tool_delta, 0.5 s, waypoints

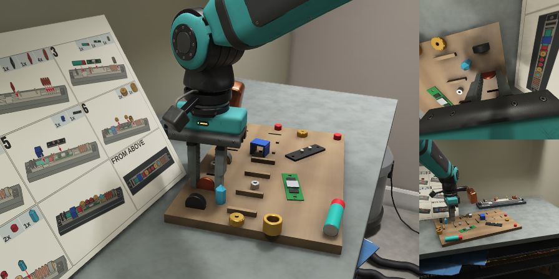R -2 330 590, 0 100 0, -96 0 29, 29. Camera 358, 0 40 92, 100 -1 0

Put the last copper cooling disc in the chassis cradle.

R499501469500500500495
